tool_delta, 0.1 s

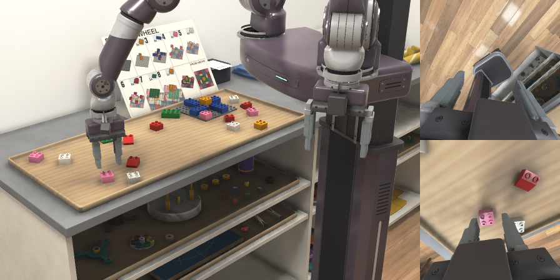R -282 682 1416, 1 100 1, 92 -1 38, 44. L 239 463 1019, 0 100 -1, -94 0 34, 94. Base. Camera 742, 0 40 92, 100 1 0

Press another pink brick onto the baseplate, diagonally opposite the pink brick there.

R492490506501499501500 L499500500 B500500500
